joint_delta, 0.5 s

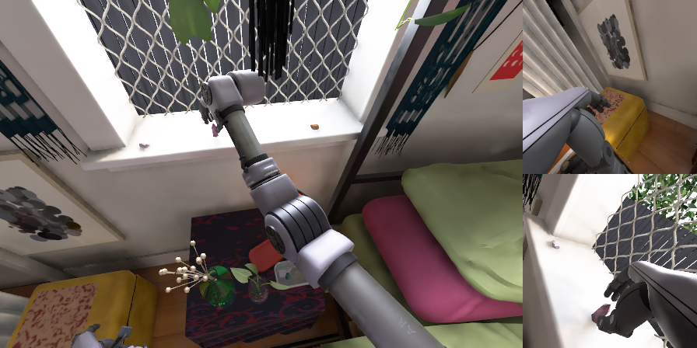R joints 75 -12 45 8 -71 -12, 797 -85 1046, 22 10 -97, 89 39 24, 33, tips 15 23 125, 22 69 126, 5 71 125, -11 40 66, -27 38 60. L joints -10 -3 123 -27 -81 50, 401 326 736, 15 -8 -98, -62 -79 -3, 96, tips 15 16 121, 26 -109 123, 5 -110 124, -16 -109 120, -41 -106 100. Torso joints 324. Base. Head -21 49. Camera 233 -28 1435, 61 -24 -75, -36 -93 0

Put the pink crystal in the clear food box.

R484500508498508496480t500510500i498486500m500490500r500500500l500500500 L500500500500500500499t500501499i500500500m500500500r500500500l500500500
